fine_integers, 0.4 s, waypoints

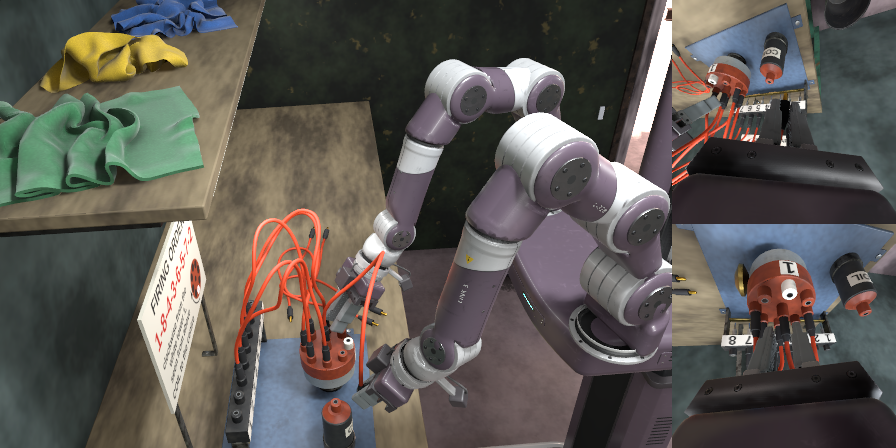R 496 -15 1000, 55 19 -81, -32 95 0, 24. L 456 212 1057, 51 -30 -81, 52 86 0, 14. Base. Camera 488 813 1831, -1 -81 -58, -100 5 -6
49630,-1506,100003,-4136,24886,1356,2437,45555,21176,105670,6785,24340,-2149,1359,0,0,0

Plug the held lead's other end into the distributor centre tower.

45532,-3298,104003,-4128,24921,1330,2437,44953,19205,106670,6762,24307,-2124,4,4,43,1
